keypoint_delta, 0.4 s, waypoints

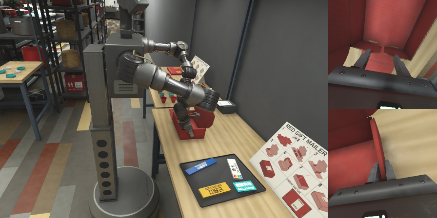R 226 748 1047, 44 89 10, 18 2 -98, 17. L 192 701 1291, 4 100 1, -98 4 -19, 65. Base. Camera 787, 3 48 88, 100 -6 0

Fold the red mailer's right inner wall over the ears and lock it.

R502497499501501483497499507 L499512501494500499502500501 B500500500
